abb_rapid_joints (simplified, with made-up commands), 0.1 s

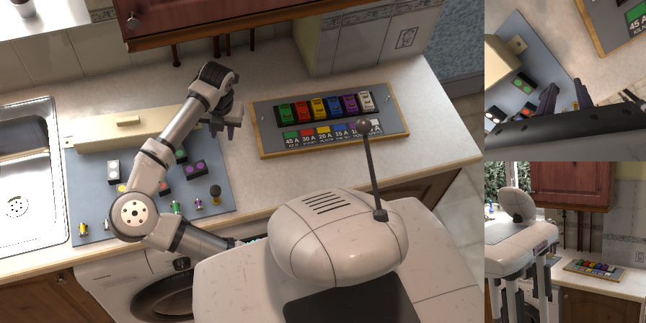R joints -63 109 79 110 68 93 -22, 683 34 120, 0 -1 -100, -46 -89 1, 33. Torso joints 616. Base. Camera -58 200 1252, 49 -14 -86, -30 -95 -1
MoveAbsJ [-63.4,108.9,79.0,110.0,67.9,92.7,-22.0], v10, fine, tool0;
g_MoveTo 33.3;
Set_torso [616.4];
Set_base [0.0,0.0,0.0];

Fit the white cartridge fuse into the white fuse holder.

MoveAbsJ [-71.5,110.5,79.3,111.6,66.7,91.7,-36.0], v400, fine, tool0;
